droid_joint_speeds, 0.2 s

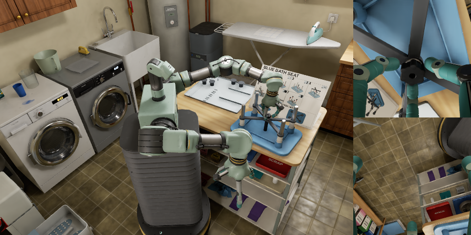R joints 3 134 -7 110 -75 89 74, 334 -457 1111, 0 0 -100, 0 100 0, 142, tips 0 -82 147, 71 41 147, -71 41 147. L joints 105 13 -111 58 -101 102 -119, 625 111 979, 0 1 -100, -63 -78 -1, 41, tips 0 29 147, 24 -15 146, -25 -14 147. Torso joints 329. Base. Camera 188 -1056 1952, -6 78 -63, 100 1 -9

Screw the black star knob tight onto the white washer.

[0.00, 0.00, 0.00, 0.00, 0.00, 0.00, 0.00, 0.00, 0.000, 0.000, 0.000, 0.000, 0.000, 0.000, 0.000, 0.000, 0.000, -0.05, 0.02, 0.15, -0.01, -0.18, 0.12, 1.79, 0.71, 0.000, 0.000, 0.000, 0.000, 0.000, 0.000, 0.000, 0.000, 0.000, -0.002, 0.000, 0.000, 0.00]
